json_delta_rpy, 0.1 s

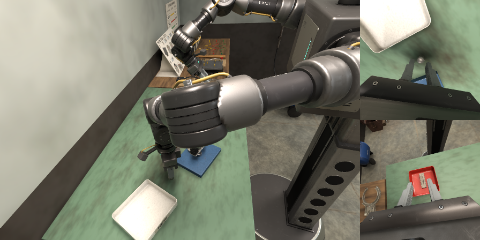R 483 -154 181, -64 -8 -77, -12 99 0, 36. L 516 345 48, 0 0 -100, 55 -84 0, 29. Camera 299 743 640, 29 -73 -62, -94 -32 -7

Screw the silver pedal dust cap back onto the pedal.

{"left": {"position": {"x": -0.1, "y": 0.1, "z": -0.3}, "rotation": {"roll": -0.1, "pitch": 0.3, "yaw": 0.3}}}
